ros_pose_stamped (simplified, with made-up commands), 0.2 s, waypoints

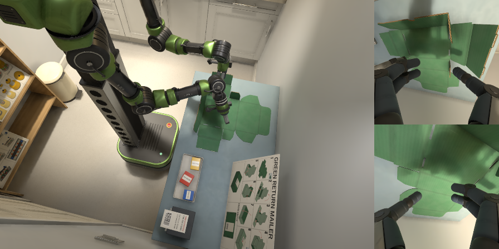R 553 -46 1002, 19 16 -97, -46 89 6, 54, tips 0 -37 137, 12 34 137, -12 35 138. L 505 116 1062, 9 -29 -95, 19 95 -27, 60, tips 0 39 137, 12 -38 139, -12 -38 138. Base. Camera 476 -634 2105, -8 40 -91, 97 22 1
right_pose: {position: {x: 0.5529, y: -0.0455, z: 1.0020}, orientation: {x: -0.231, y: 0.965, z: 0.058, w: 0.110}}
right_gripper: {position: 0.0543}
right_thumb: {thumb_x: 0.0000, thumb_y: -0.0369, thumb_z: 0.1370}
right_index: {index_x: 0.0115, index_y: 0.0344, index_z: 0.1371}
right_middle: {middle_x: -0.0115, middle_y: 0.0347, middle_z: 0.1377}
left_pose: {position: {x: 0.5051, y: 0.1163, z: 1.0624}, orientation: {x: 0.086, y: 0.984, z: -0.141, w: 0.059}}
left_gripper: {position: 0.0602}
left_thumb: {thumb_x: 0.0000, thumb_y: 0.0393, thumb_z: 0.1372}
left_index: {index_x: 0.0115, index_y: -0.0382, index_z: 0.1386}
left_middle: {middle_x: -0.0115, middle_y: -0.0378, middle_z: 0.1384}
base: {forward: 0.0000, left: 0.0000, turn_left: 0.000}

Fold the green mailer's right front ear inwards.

right_pose: {position: {x: 0.5169, y: -0.0594, z: 1.0099}, orientation: {x: -0.175, y: 0.974, z: 0.117, w: 0.081}}
right_gripper: {position: 0.0486}
right_thumb: {thumb_x: 0.0000, thumb_y: -0.0314, thumb_z: 0.1328}
right_index: {index_x: 0.0115, index_y: 0.0324, index_z: 0.1350}
right_middle: {middle_x: -0.0115, middle_y: 0.0324, middle_z: 0.1350}
left_pose: {position: {x: 0.5048, y: 0.0984, z: 1.0568}, orientation: {x: 0.124, y: 0.988, z: -0.048, w: 0.081}}
left_gripper: {position: 0.0615}
left_thumb: {thumb_x: 0.0000, thumb_y: 0.0413, thumb_z: 0.1398}
left_index: {index_x: 0.0115, index_y: -0.0402, index_z: 0.1412}
left_middle: {middle_x: -0.0115, middle_y: -0.0398, middle_z: 0.1409}
base: {forward: 0.0001, left: 0.0000, turn_left: 0.000}
